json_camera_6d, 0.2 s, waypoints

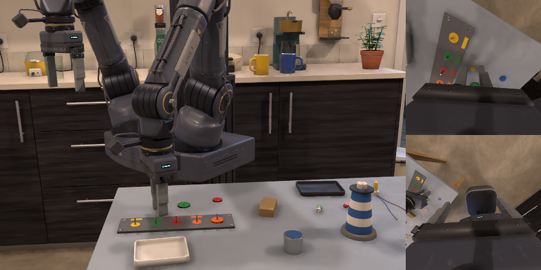R -321 -120 973, 2 97 25, -74 -15 65, 110. L -89 150 870, 2 97 25, -39 -22 89, 26. Camera 374, -2 -97 -25
{"right": {"position": [-0.321, -0.120, 0.973], "rotation": [-0.668, 0.203, -0.716, -0.743, -0.153, 0.651], "gripper": 0.110}, "left": {"position": [-0.089, 0.150, 0.870], "rotation": [-0.919, 0.119, -0.375, -0.393, -0.220, 0.893], "gripper": 0.026}}

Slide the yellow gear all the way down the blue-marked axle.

{"right": {"position": [-0.321, -0.120, 0.973], "rotation": [-0.668, 0.202, -0.716, -0.743, -0.152, 0.651], "gripper": 0.110}, "left": {"position": [-0.090, 0.150, 0.870], "rotation": [-0.919, 0.119, -0.375, -0.393, -0.222, 0.892], "gripper": 0.000}}
